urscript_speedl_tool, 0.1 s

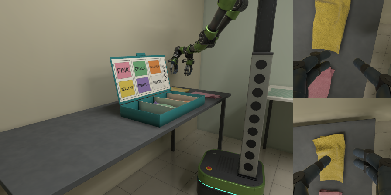R 276 228 2061, -6 100 1, 63 4 78, 44, tips 0 -31 146, 12 30 146, -12 30 146. L 409 228 1945, -9 99 5, 62 2 78, 44, tips 0 31 146, 12 -30 147, -12 -30 147. Base. Camera 399, 0 23 97, 100 0 0

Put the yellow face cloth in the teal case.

speedl(in_tool([-0.006, -0.001, 0.084, 0.00, 0.00, 0.00]), a=5) # right
rq_move(166) # right
set_thumb([0.000, 0.000, 0.000]) # right
set_index([0.000, 0.000, 0.000]) # right
set_middle([0.000, 0.000, 0.000]) # right
speedl(in_tool([-0.009, -0.001, 0.080, 0.00, 0.00, 0.00]), a=5) # left
rq_move(166) # left
set_thumb([0.000, 0.000, 0.000]) # left
set_index([0.000, 0.000, 0.000]) # left
set_middle([0.000, 0.000, 0.000]) # left
set_base([0.000, 0.000, 0.00])
